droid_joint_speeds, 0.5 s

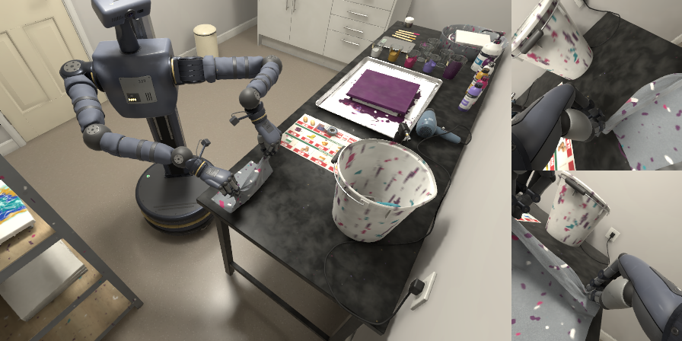R joints 78 -18 -90 55 -136 24 -137, 561 355 89, 21 45 -87, 51 71 49, 0, tips 14 39 125, 24 49 125, 5 51 126, -10 43 56, -22 42 51. L joints 117 96 -110 123 59 -86 70, 423 487 128, -3 -3 -100, -72 -69 4, 0, tips 15 -39 124, 21 -48 125, 4 -48 126, -13 -47 122, -28 -49 109. Torso joints 558. Camera 1177 351 898, -66 8 -75, 12 99 0

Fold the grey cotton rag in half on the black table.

[0.04, -0.01, -0.09, 0.04, 0.22, 0.24, -0.03, 1.00, -0.001, -0.018, 0.006, 0.002, 0.007, 0.002, 0.001, 0.008, 0.004, 0.000, -0.003, 0.001, 0.001, -0.002, 0.002, -0.01, 0.13, -0.23, 0.30, -0.25, 0.05, 0.22, 1.00, 0.000, 0.000, 0.000, 0.000, 0.000, 0.000, 0.000, 0.000, 0.000, 0.000, 0.000, 0.000, 0.000, 0.000, 0.000, 0.001]
